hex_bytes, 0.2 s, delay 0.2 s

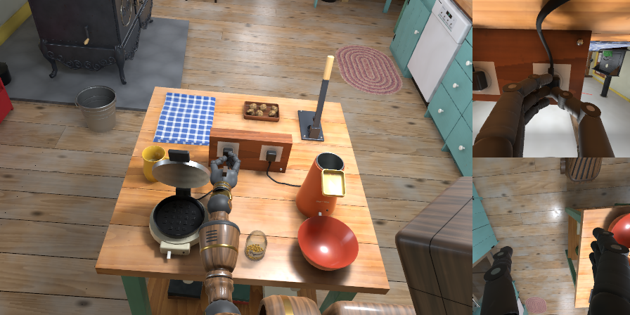R 730 734 530, 0 100 0, -100 0 3, 126, tips 0 -75 145, 23 74 147, 0 74 147, -23 74 147. L 43 953 940, 8 11 99, -99 -5 9, 0, tips 0 8 142, 23 -8 145, 0 -9 145, -23 -9 145. Camera 1054, 6 71 71, 100 -8 0

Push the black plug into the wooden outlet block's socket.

8558007DF7FF7EB7FC00080080080080080080080080080080080080080180B870800800800F0880081680A800800800800800800800800800
